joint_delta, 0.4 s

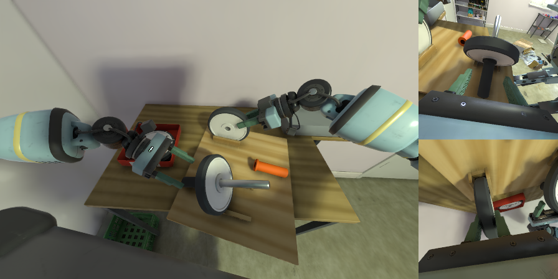R joints 118 32 -84 82 -61 50 -47, 619 -22 834, 7 78 -62, -100 9 0, 28. L joints 120 66 -102 124 -41 37 -73, 408 121 807, -8 -88 -47, -100 9 0, 70. Torso joints 263. Base. Head 12 49. Camera 234 16 1160, 65 13 -75, 20 -98 0

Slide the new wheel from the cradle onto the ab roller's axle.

R500499501499502502499472 L465471497489490471481500 B500500500 E499500
